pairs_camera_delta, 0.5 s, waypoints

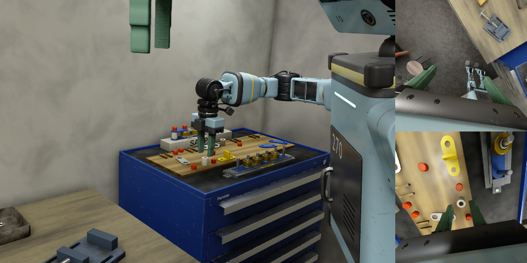R 27 65 1305, -5 97 26, 67 23 -71, 36. L -56 -113 484, -5 96 26, 11 -25 96, 110. Base. Camera 1418, 6 -96 -26

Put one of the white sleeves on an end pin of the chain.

R: position x=-2 y=+24 z=+7 | L: position x=+0 y=+0 z=+0 | base forward=+0 left=+0 turn_left=+0.0
